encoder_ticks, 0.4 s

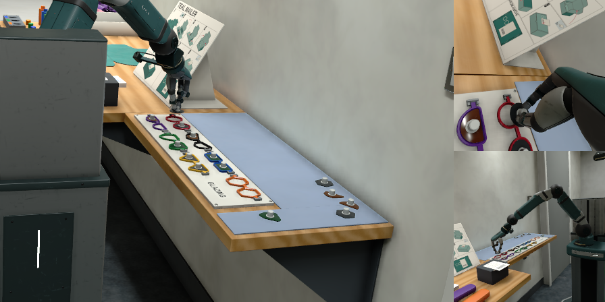R joints 51 28 97 16 -1, 466 -473 52, 2 -3 -100, 64 -77 4, 2, tips 15 34 124, 16 57 126, 7 45 64. Torso joints 485. Base. Camera -1499 206 653, 87 -37 -33, -36 -93 11
2625,2362,3157,2228,2040,2,15,34,124,16,57,126,7,45,64,485,0,0,2048

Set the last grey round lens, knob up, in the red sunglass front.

2615,2367,3149,2229,2043,0,16,43,122,17,47,123,7,45,64,485,0,0,2048
